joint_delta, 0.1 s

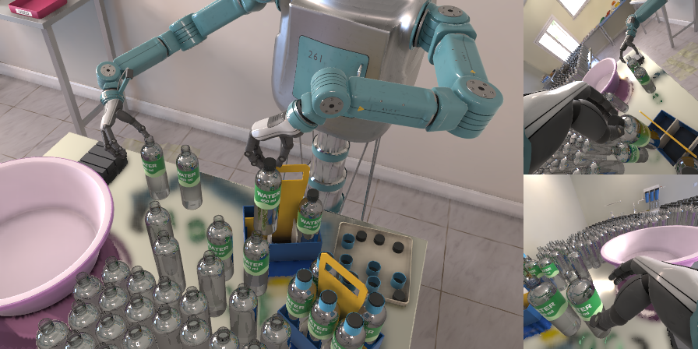R joints 21 52 -11 62 116 -62 -17, 486 -399 167, 0 82 -57, 100 0 0, 76, tips 16 1 124, 21 92 125, 4 92 125. L joints 91 30 -79 88 94 -63 -10, 508 44 344, 0 0 -100, -39 92 0, 20, tips 16 -26 124, 21 -61 125, 4 -62 125. Torso joints 442. Base. Camera 1123 385 1003, -61 -36 -71, -52 85 2

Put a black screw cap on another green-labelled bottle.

R500500500500500500500501t500500500i500501500m500500500 L492551501571490504525486t502478494i499514495m501508497 B500500500
